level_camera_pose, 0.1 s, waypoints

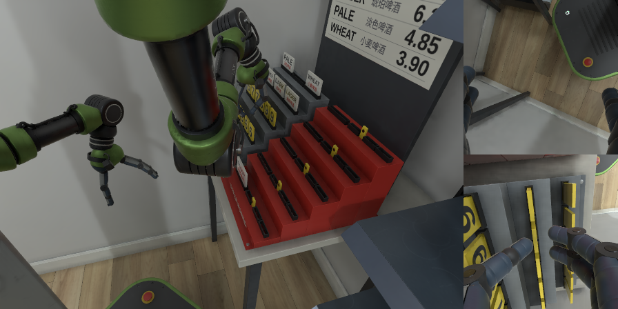R 50 397 710, -9 100 -3, -96 -9 -26, 16, tips 0 -17 145, 12 16 147, -12 16 146. L -291 577 566, 44 89 -13, -82 34 -46, 126, tips 0 75 145, 12 -74 147, -12 -74 147. Base. Camera 549, 1 62 78, 100 -1 0
R513599427491600497404491474016t500500500i500500500m500500500 L427644391544589487418534454126t500500500i500500500m500500500 B500500500

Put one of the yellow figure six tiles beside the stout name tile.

R513602430492600498404492474016m500499500 B500500501
